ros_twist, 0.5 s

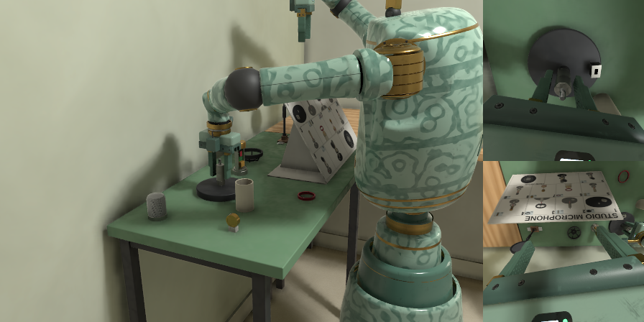R 334 -240 410, 0 0 -100, 0 100 0, 110. L 526 79 59, 3 0 -100, -97 25 -3, 37. Base. Camera 124 1265 528, 26 -91 -33, -96 -26 -3

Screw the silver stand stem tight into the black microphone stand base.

right_twist: {linear: {x: 0.000, y: 0.000, z: 0.000}, angular: {x: 0.00, y: 0.00, z: 0.00}}
right_gripper: {position: 0.110}
left_twist: {linear: {x: 0.000, y: 0.000, z: 0.000}, angular: {x: 0.02, y: 0.01, z: -0.23}}
left_gripper: {position: 0.017}
cmd_vel: {linear: {x: 0.000, y: 0.000}, angular: {z: 0.000}}
